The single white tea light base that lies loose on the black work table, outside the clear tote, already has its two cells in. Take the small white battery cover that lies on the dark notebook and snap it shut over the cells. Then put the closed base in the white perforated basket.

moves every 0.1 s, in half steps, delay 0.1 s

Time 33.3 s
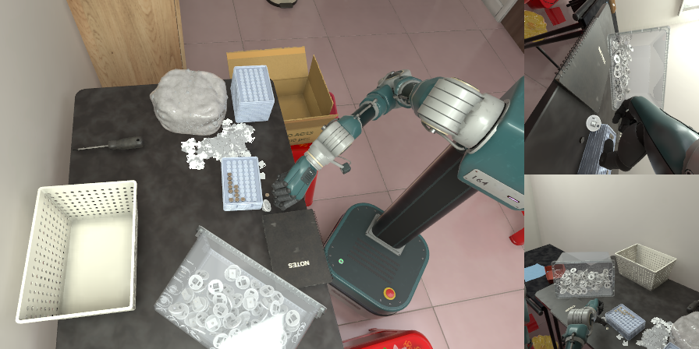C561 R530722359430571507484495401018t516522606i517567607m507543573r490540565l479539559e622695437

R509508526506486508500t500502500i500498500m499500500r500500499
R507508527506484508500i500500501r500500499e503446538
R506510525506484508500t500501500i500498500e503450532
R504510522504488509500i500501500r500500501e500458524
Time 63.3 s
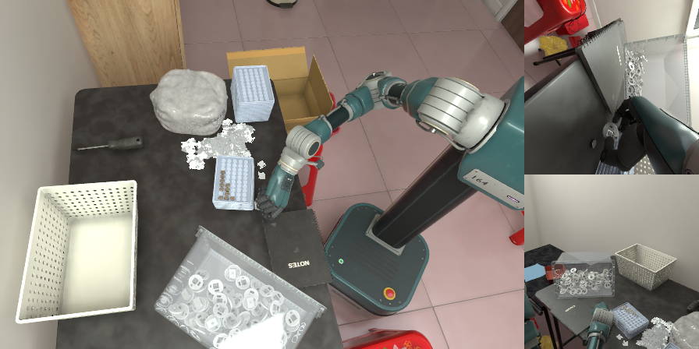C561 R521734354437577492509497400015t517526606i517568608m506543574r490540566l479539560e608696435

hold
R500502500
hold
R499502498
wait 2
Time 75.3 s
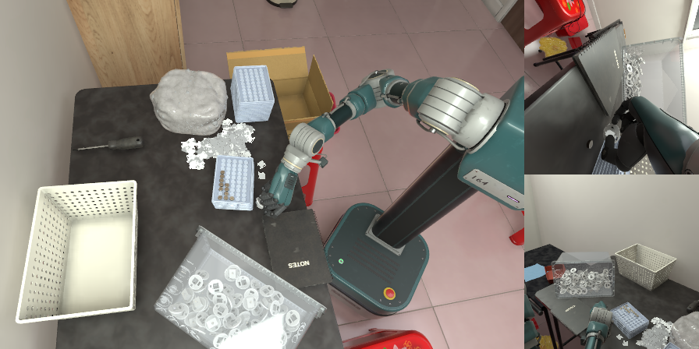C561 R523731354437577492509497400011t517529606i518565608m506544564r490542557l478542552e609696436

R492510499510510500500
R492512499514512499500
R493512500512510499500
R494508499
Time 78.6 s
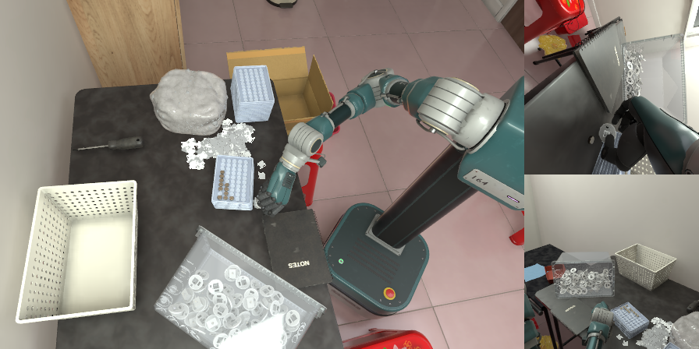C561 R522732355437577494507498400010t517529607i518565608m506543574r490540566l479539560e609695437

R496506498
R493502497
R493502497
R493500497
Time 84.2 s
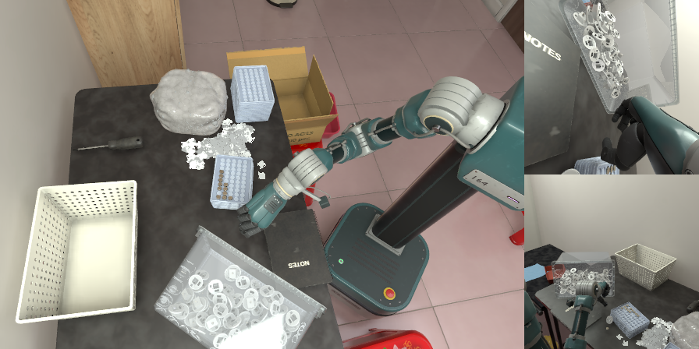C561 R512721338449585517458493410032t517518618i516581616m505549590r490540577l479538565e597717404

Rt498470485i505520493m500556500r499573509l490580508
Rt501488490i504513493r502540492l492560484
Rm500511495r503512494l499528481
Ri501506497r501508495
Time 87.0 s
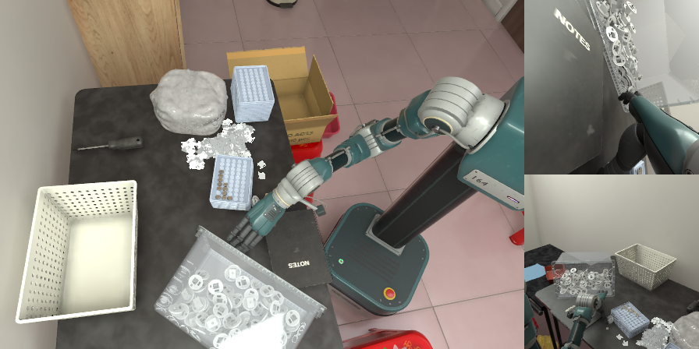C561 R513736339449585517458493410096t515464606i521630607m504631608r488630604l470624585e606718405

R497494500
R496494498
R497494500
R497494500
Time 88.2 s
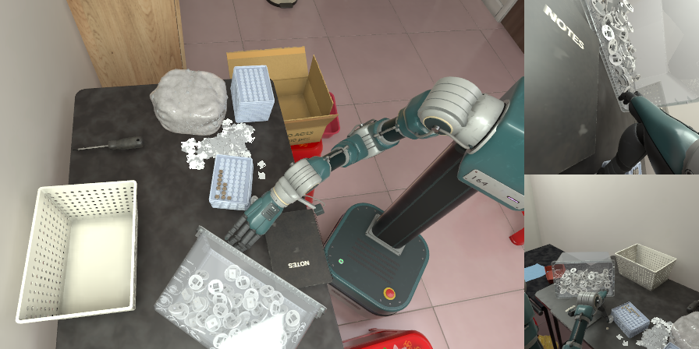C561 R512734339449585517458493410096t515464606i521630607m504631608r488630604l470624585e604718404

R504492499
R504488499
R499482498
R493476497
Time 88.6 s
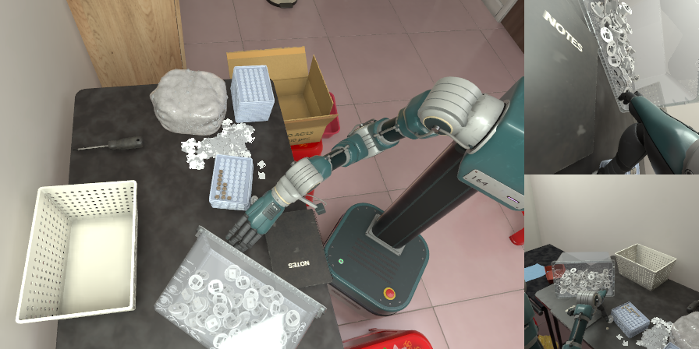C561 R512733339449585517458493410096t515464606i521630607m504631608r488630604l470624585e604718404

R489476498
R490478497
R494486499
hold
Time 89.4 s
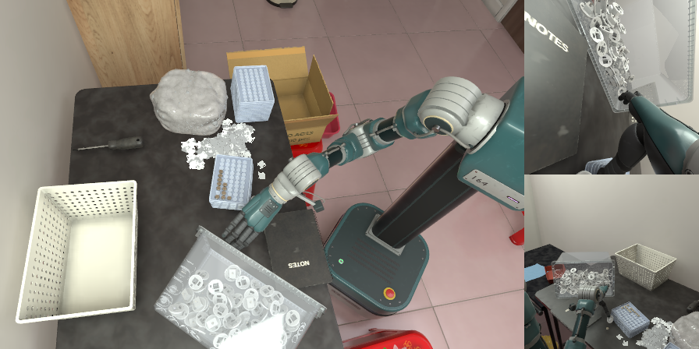C561 R510728338449585517458493410096t515464606i521630607m504631608r488630604l470624585e599717404

R503506500494500502500
R501510502492500503500
R498512501
R498510501497500502500
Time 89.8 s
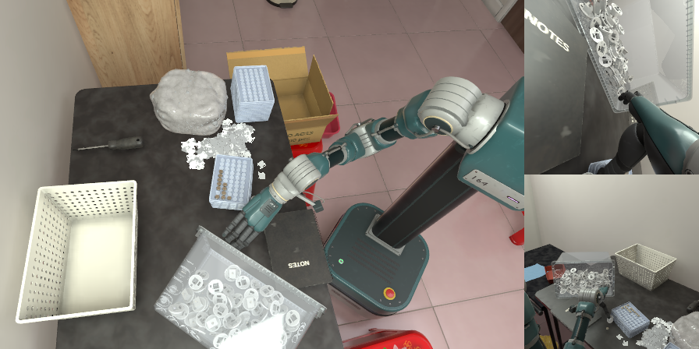C561 R510730338448584513458488410096t515464606i521630607m504631608r488630604l470624585e601717404

R499506498
R497502500
R497500500
R497502500
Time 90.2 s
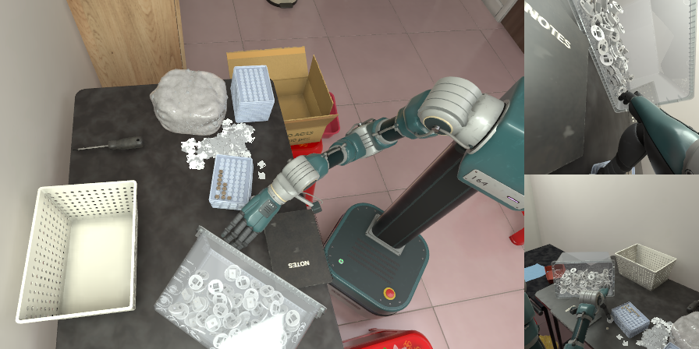C561 R509731338448584513458487410096t515464606i521630607m504631608r488630604l470624585e602717405

R499504498
R500504500
R500504500
R500504500
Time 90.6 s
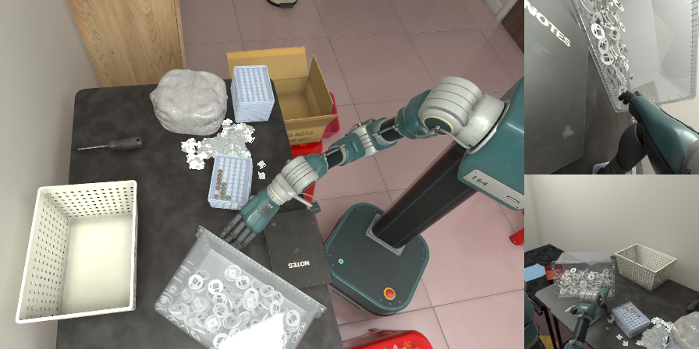C561 R508731338448584513458488410096t515463606i521630607m504631608r488630604l470624585e602717404

hold
hold
R500504500
R500506500
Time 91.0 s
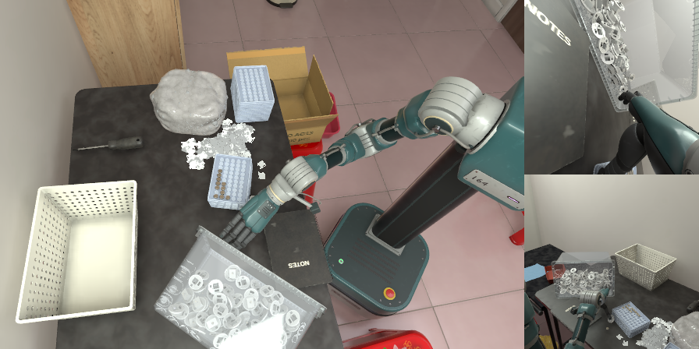C561 R508732338448584513458488410096t514463606i521630607m504631608r488630604l470624585e602717404

R498510501
R497512500
R497514500t502501501
R499510498
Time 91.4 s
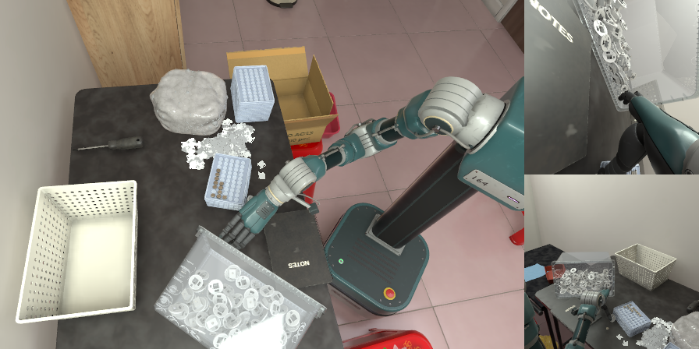C561 R508734338448584513458488410096t515463606i521630607m504631608r488630604l470624585e602717404

R500508500
R498508501
R498508501
R498508501
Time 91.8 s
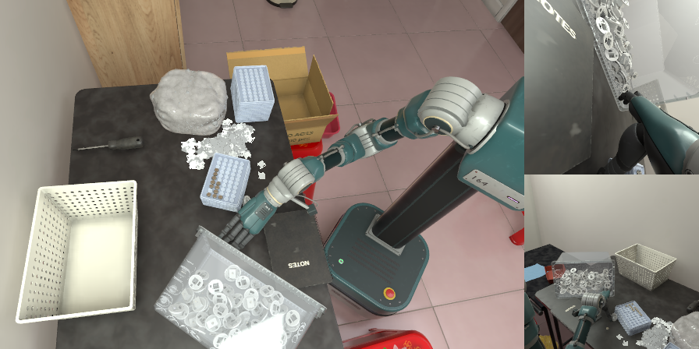C561 R507735338448584513458488410096t515464606i521630607m504631608r488630604l470624585e602717404

hold
hold
hold
R504498499
R508494497
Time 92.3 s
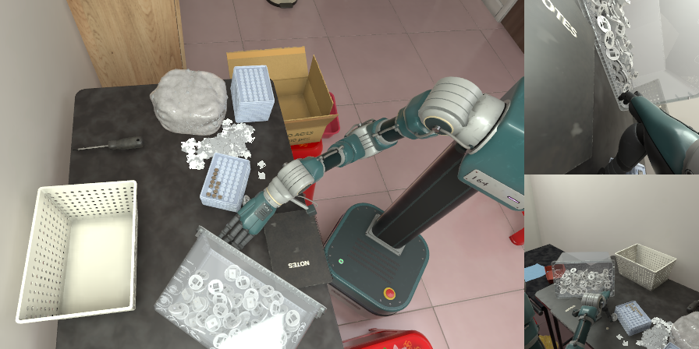C561 R507736338448584513458488410096t515463606i521630607m504631608r488630604l470624585e602717404

R506492495
R505494494t501500500e501502494
R501496494e500502493
R499500498e498502497
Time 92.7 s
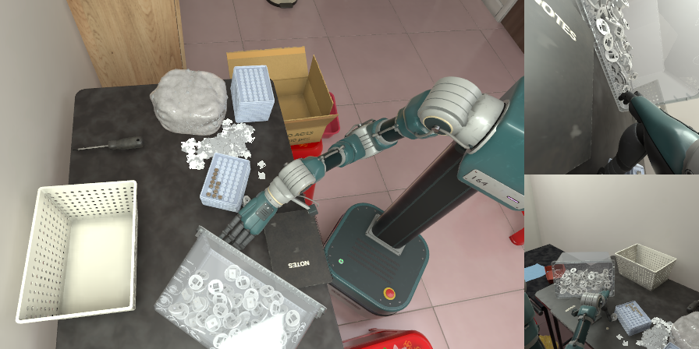C561 R508735338448584513458488410096t515464607i521630607m504631608r488630604l470624585e603718404

R496500501e493500500
R496498501e493498500
R496494501e493498500
R498494501
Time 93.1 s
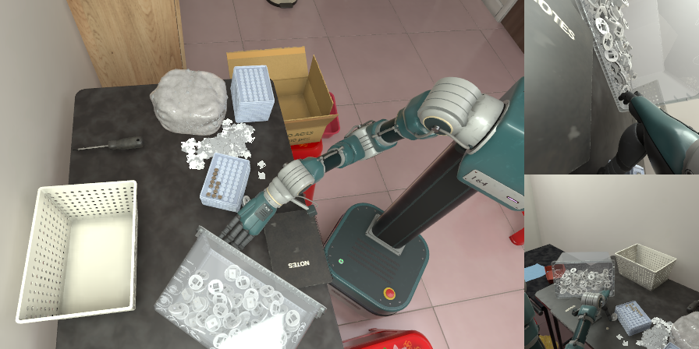C561 R507735338448584513458487410096t516464606i521630607m504631608r488630604l470624585e602718403

R498494501
R497494500
R496496501
R496496501
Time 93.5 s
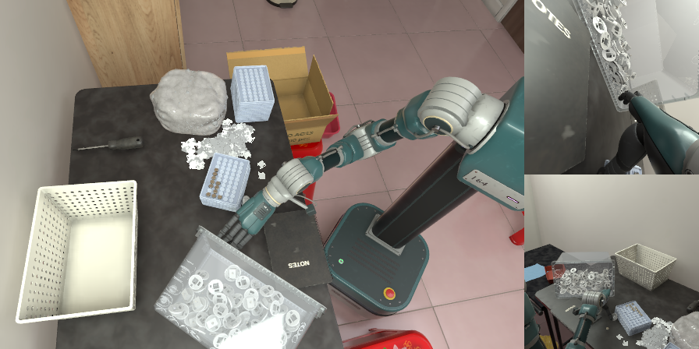C561 R506734338447584513458487410096t516464606i521630607m504631608r488630604l470624585e601718403

R498492501
R504490499
R509486499
R509484499
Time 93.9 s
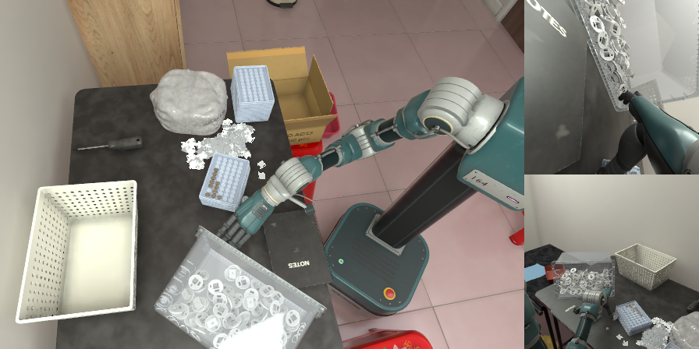C561 R505733338448584513458487410096t516464606i521630607m504631608r488630604l470624585e600718403

R504478499
R498476501
R494478502
R491482501
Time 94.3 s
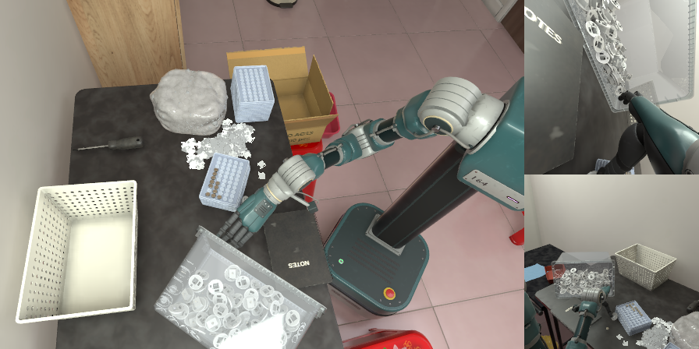C561 R506729338447584513458487410096t516464606i521630607m504631608r488630604l470624585e599717404

R494488499
hold
hold
hold
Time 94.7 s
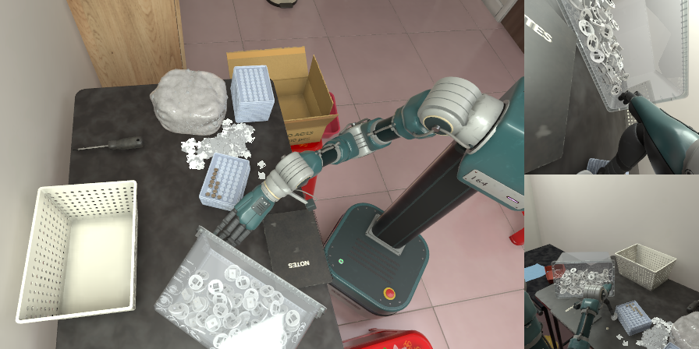C561 R505727338448584513458487410096t516464606i521630607m504631608r488630604l470624585e597717404

R503490498499496496500
R506482495500492490500
R508474494501488487500
R510472493501488484500
R508474494501490487500
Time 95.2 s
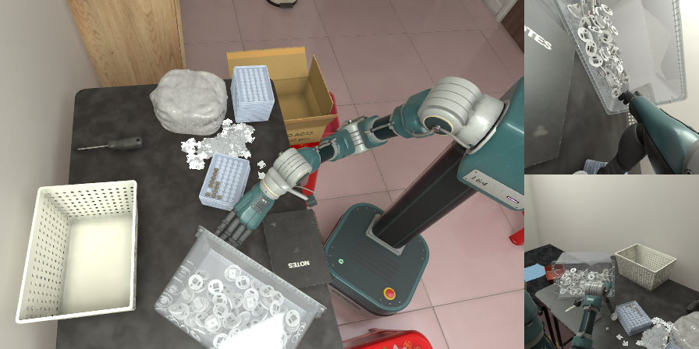C561 R505724337452587510462490408096t516464606i521630607m504631608r488630604l470624585e592715405

R504480495500492490500
R503488498
hold
hold
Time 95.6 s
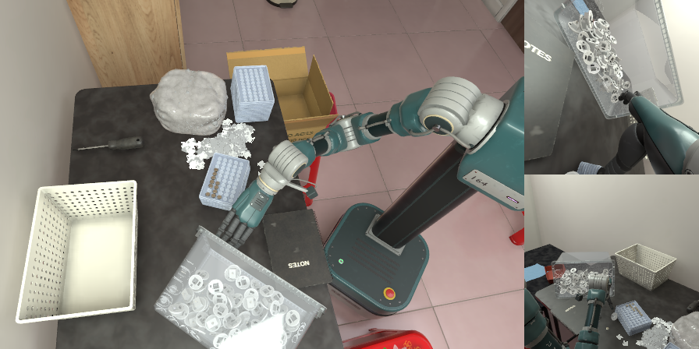C561 R506720336458590508467493406096t516464606i521630607m504631608r488630604l470624585e586713406

hold
Ri500499501m500499501
Rt500505505i498495505m500484506r500491505l499500500
Rt501511510i496488510m500441502r499457510l501480516
Rt499518514i495482514m502421478r501420488l505442518
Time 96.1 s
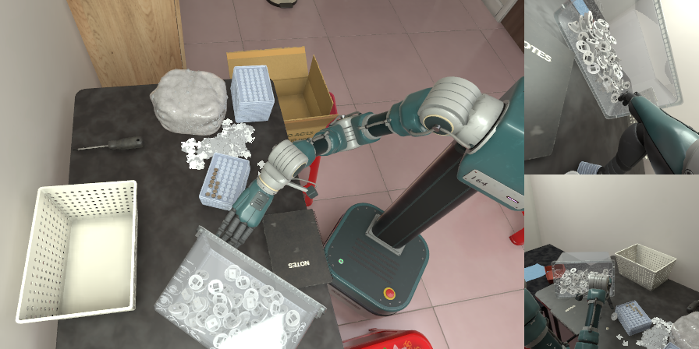C561 R507720336458590508467493406096t516466609i520627610m504621612r488625607l470623586e586713406

Rt499517511i496479512m503434462r502423465l509420489
Rt502513507i498487507m503469467r502454456l508436458
Rt500508503i499493503l504472459
Rm500498494r501497488l501497478
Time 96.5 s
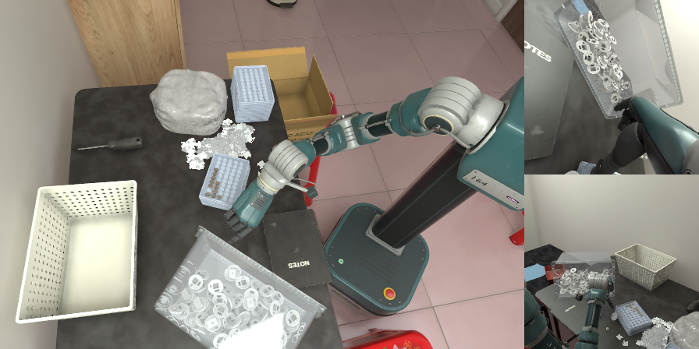C561 R507720336458590508467493406076t516485622i516607623m506545579r489541575l478539573e586713406

Rr500500495
Rt500505501i500495501r500500496l500501496
R505498506500498497500t500512502i500487502
R506498515500496493500t500516501i500483501
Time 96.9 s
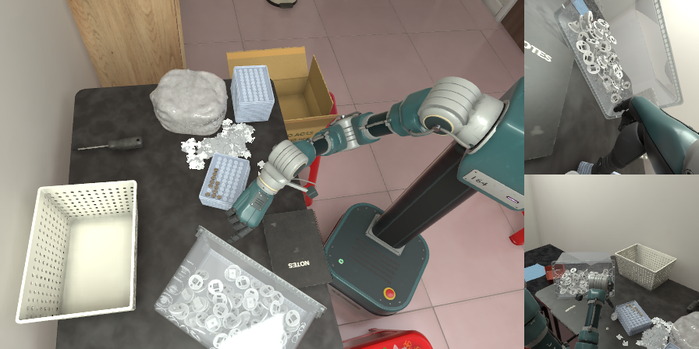C561 R507720336458590508467493406068t515490623i515603624m506544575r490540567l479539560e586713406

R506498523500494493500t500514501i500485501
R506496525500492493500t500511500i500488500
R508496524500492490500t500512500i500487500
R508496524500492490500t500513500i500488500
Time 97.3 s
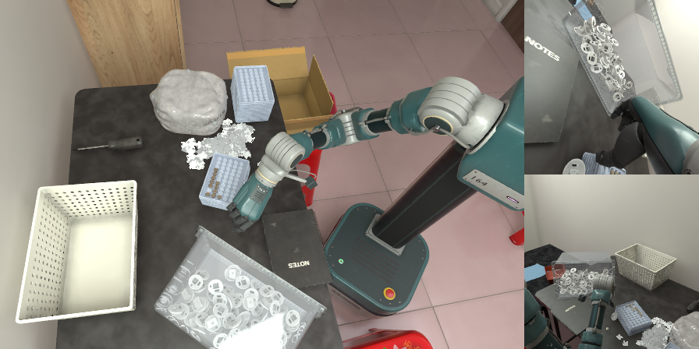C561 R508720340462592506471494404041t515507625i515584626m506544575r490540566l478539559e586711409

R508498524500494490500t500511500i500489500
R508500524501494492500t500509500i500495500
R508500524500494493500t500499500
R508502521500494493500t501509498i501488497m500500498r500500499l501500499e503496508
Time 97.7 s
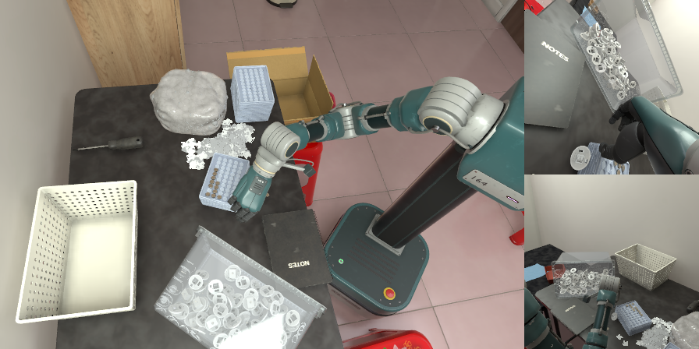C561 R509720345468595505475496403023t515520625i515572625m506544575r490540566l478539559e585708413

R508504521500494493500t500502500i500498500m500500499r501500500l501500500
R507504520501494492500t500507499i500495499r501500500
R505504521501494492500t499499500i499505501m500500501r500500501
R505506521500494493500
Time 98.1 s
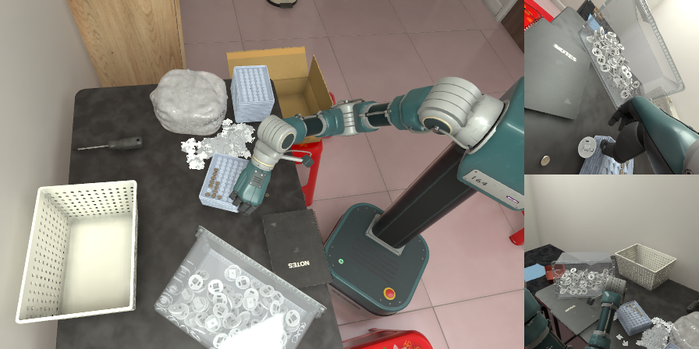C561 R510720349473596503479497402016t515525624i516567625m506544574r491540566l479539559e586708415

R507508520500494493500
R508508521500494493500t500499501
R507506520500494493500
R507506520500494493500
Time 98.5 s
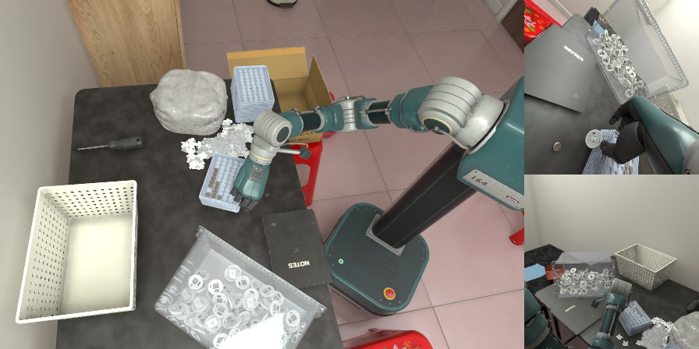C561 R512722354478598502483498401019t515523624i515570625m506544574r490540566l479539559e586706418

R505504514501496494500
R502502506
hold
hold
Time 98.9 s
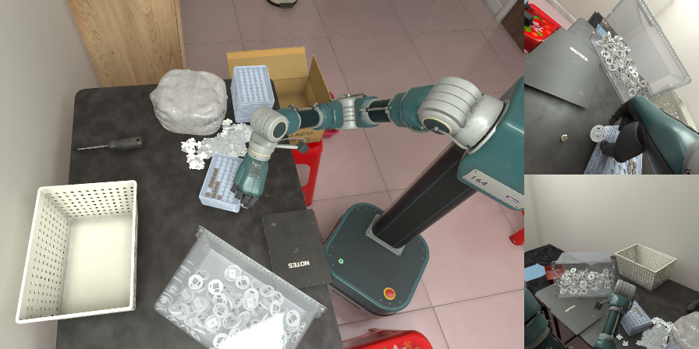C561 R512723356481598501486499401019t515523625i515570625m506544574r490540566l479539559e586705419

R499512498t500499499i500501500
R498524497i500502500
R496530495
R498526497t500499500
R497522500
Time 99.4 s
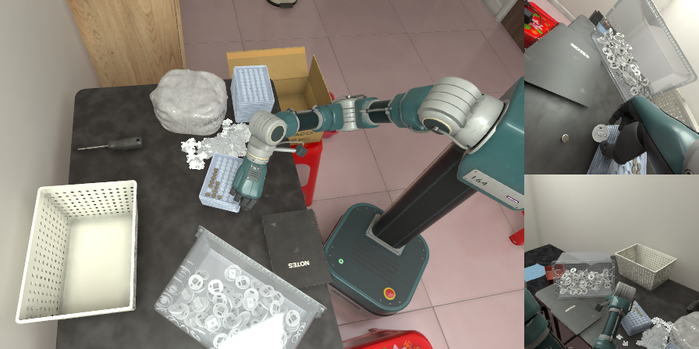C561 R511727355481598502486499401020t515522624i515572625m506544574r490540566l479539559e587706418

R497518500
R497518500
R499516498
R500512500
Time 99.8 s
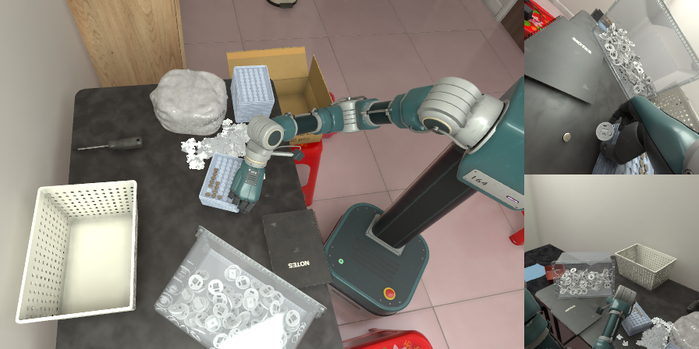C561 R510731355481598501486499401021t515521624i515572625m506544574r490540566l479539559e588707418

Rt501502500i500499500
Rt501504500i499496500
hold
R500510500t501503501i500496500
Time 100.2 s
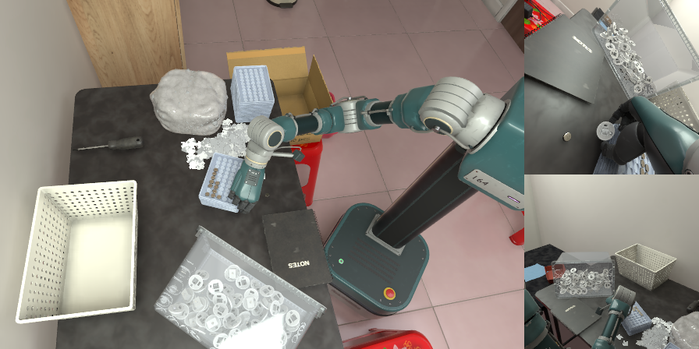C561 R511731355480598502485499401020t514522624i515571625m506544574r490540566l479539559e588707418

Rt502503501i500496500
Rt501503500i500496500
Rt501504500i500496500
Rt500505500i500495500
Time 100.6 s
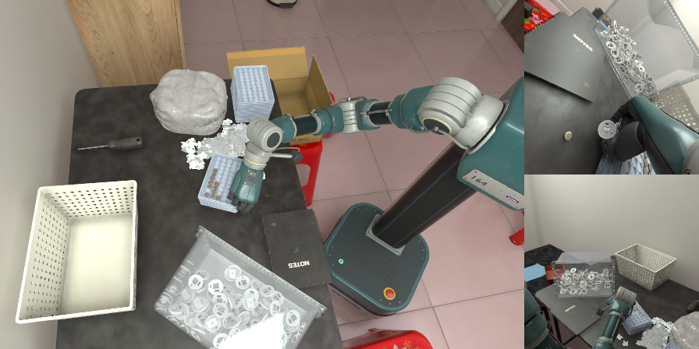C561 R510733355481598502486499401014t515526624i515567625m506543574r490540566l479539559e588707417

Ri500495500
Rt500501500i500498500
Rt501503499i501496499m500500499r500500499l500500499
Rm500500497r500500497l500500498
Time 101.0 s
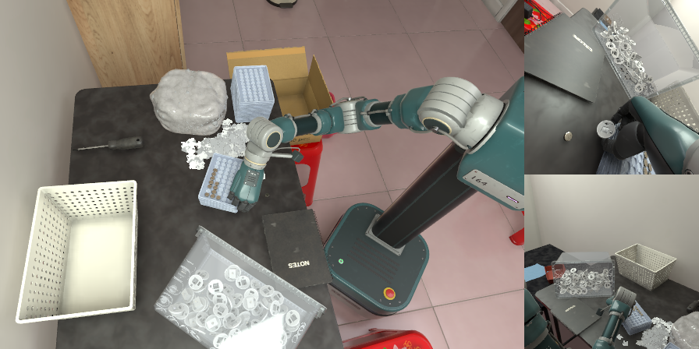C561 R510733355481598501486499401010t515529625i515564626m506543574r490540566l479539559e588707417

Rt501506499i501495499l500500497
Rt500506499m500500497r500500497
Rm500500497r500501498l500500498
Rt500505499m500500497r500501498
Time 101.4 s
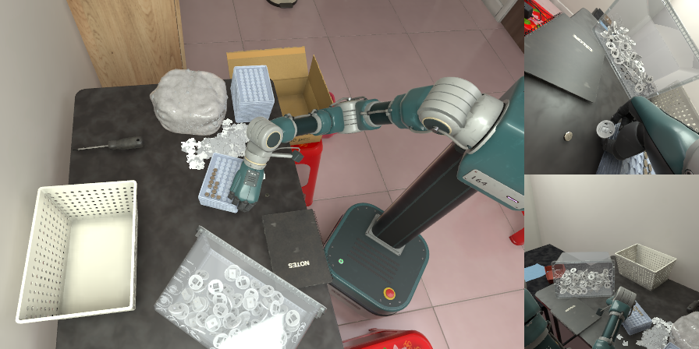C561 R510733355481598501486499401009t515529624i516563626m506544571r490540563l479540557e588707417

hold
hold
R502498499
R504496499
R504494499
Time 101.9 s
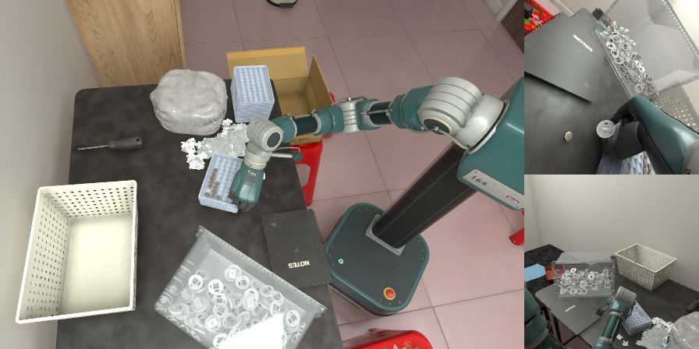C561 R510733355481598501486499401009t515529624i516563626m506544568r490541562l479540556e588707417

R506494498
R504496499
hold
hold
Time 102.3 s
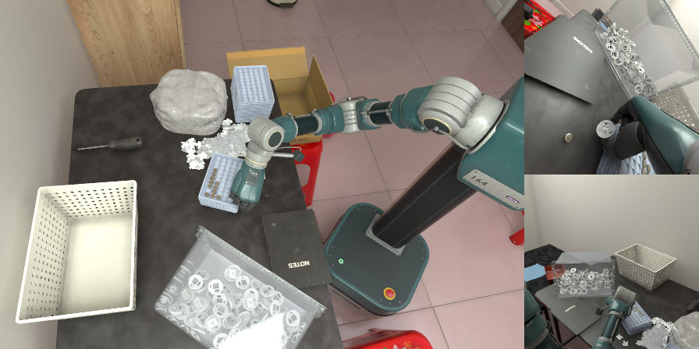C561 R511732355481598502486499401009t515529624i516563626m506544568r490541562l479540556e588707418

hold
R508484497500494500500
R516472495500488500500
R523468488500484500500
R529478482500480500500
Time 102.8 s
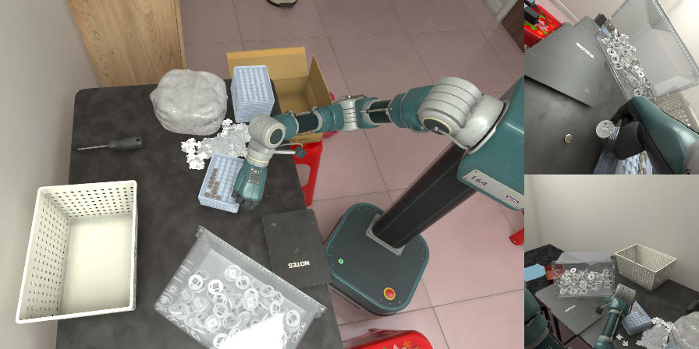C561 R513728355481598500491499400009t515529624i516563626m506544568r490541562l479540556e588706419

R533486471500476500500
R539494465500472500500e491500494
R541496461500470500500
R542498459500468500500
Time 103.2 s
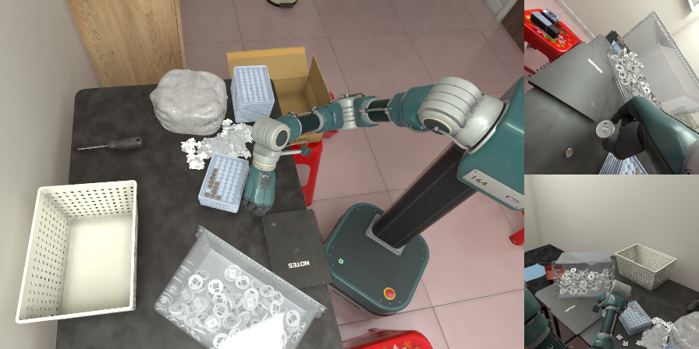C561 R520726349481598497508499400009t515529624i516563626m506544568r490541561l479540556e586705419

R542498459500468500500
R542500459500470500500
R542498459499470498500
R539498462499472498500
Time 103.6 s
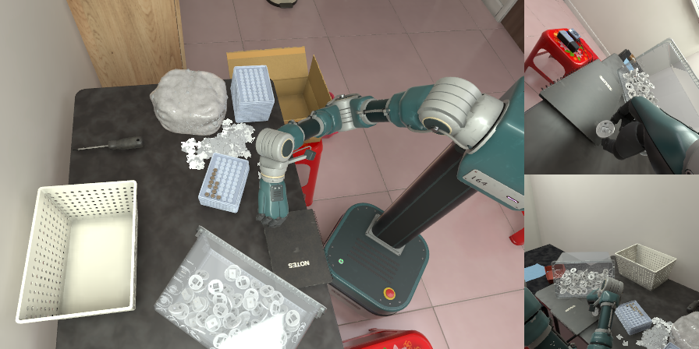C561 R528726340482598494530499405009t515529624i516563626m506544568r490541561l479540556e583704418

R534498468500476500500
R528500474500480500500
R520502480500486500500
R515506487500490500500
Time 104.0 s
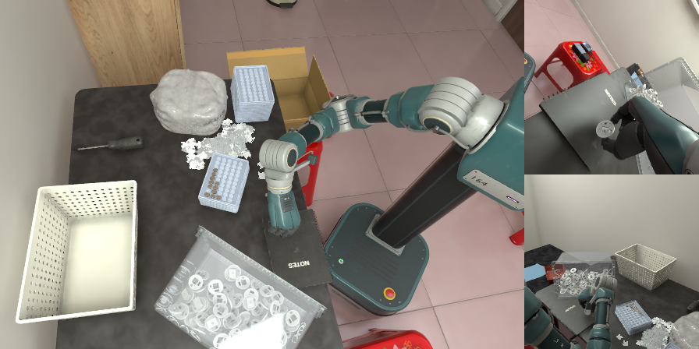C561 R534726334483598491545499411009t515529624i516563626m506544568r490541561l479540556e580704416

R508512494
R503514498
R503510500499500498500
hold
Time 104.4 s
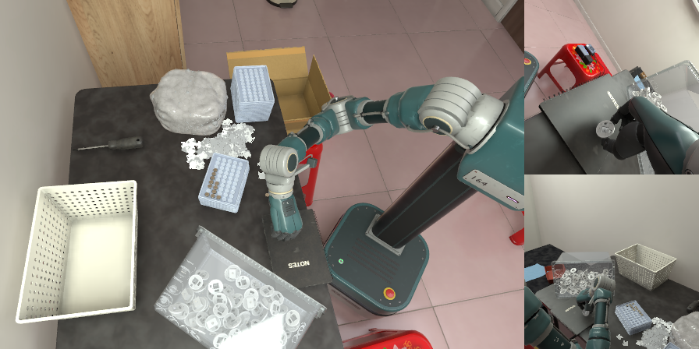C561 R535728333484598490548499412009t515529624i516563626m506544568r490541561l479540556e579704416

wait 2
R502500499
R502502499
R502504499
Rt502505499r500501499l500501499
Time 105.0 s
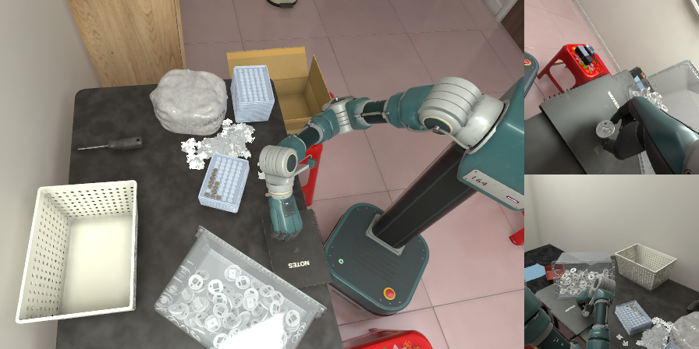C561 R535729333484598490548499412009t515529624i516563626m506544568r490541561l479540556e580704416

hold
hold
R500500500502500499500
R499502498502500496500
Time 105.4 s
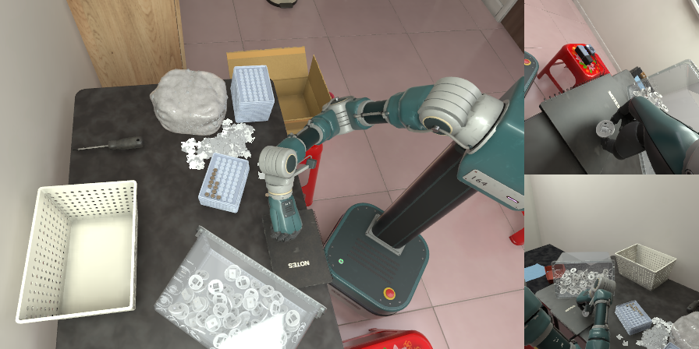C561 R535729333484598490548499412009t516529624i516563626m506544568r490542561l478541555e580704416

R499502498503500493500
R499502498503500493500
Rt499504499
R502500499502500499500
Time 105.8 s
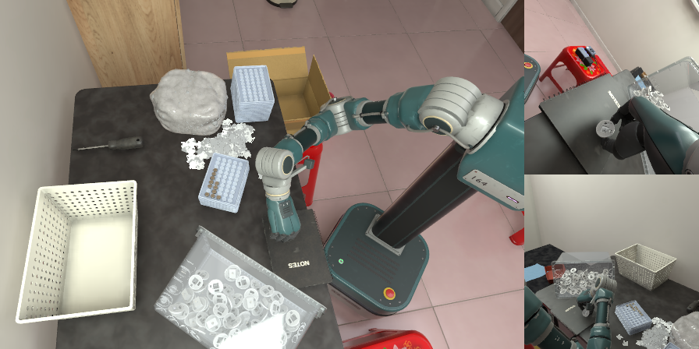C561 R535730333488599491548498412009t517529624i516563626m506544568r490542561l478541555e578704415

hold
hold
hold
hold
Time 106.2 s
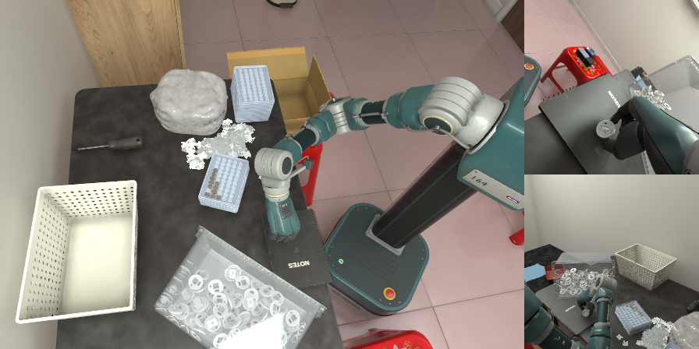C561 R535730333489599492548498412009t516529624i516563626m506544568r490542561l478541555e577704414

Rt500502499i500498499
Rt500499500i500499500
Ri500501500
Rt500498500i500502500
Rt500498500i500503500
